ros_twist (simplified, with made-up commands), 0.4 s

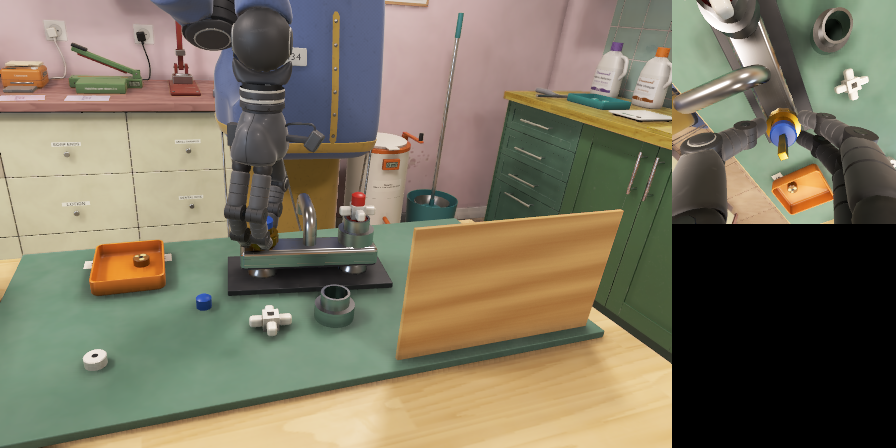R 702 -191 97, 0 0 -100, 88 -48 0, 37, tips 0 -33 176, 15 26 177, -15 27 178. Base. Camera 1365 -271 410, -88 26 -41, 25 97 6

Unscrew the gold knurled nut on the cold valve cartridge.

twist: {linear: {x: -0.003, y: -0.001, z: 0.000}, angular: {x: -0.01, y: 0.02, z: -0.11}}
gripper: {position: 0.040}
thumb: {thumb_x: 0.000, thumb_y: -0.050, thumb_z: 0.014}
index: {index_x: 0.000, index_y: 0.036, index_z: 0.011}
middle: {middle_x: 0.000, middle_y: 0.041, middle_z: 0.012}
cmd_vel: {linear: {x: 0.000, y: 0.000}, angular: {z: 0.000}}
